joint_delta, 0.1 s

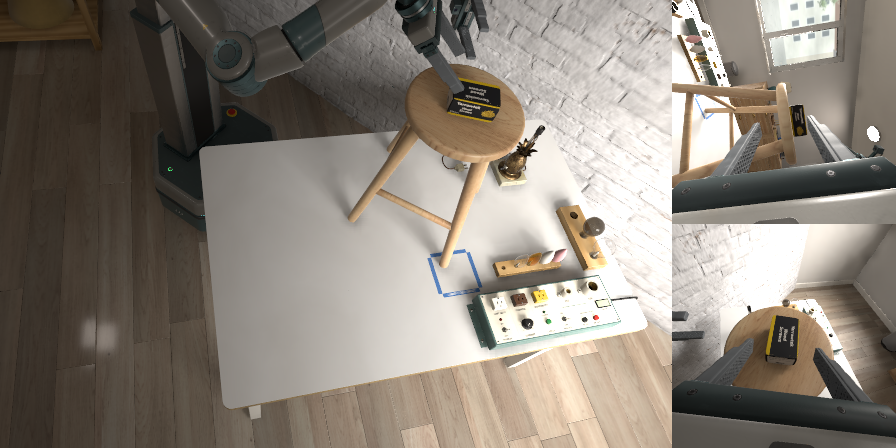R joints 81 22 -57 88 -126 81 31, 822 -59 1295, 65 29 -70, 41 -91 0, 105. L joints 38 36 -24 82 -65 42 -155, 797 211 1176, 60 -80 0, 0 0 100, 80. Torso joints 853. Camera 962 -929 2016, -17 46 -87, 83 54 13

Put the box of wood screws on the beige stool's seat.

R500523513553497507523500 L491509508507507505497500
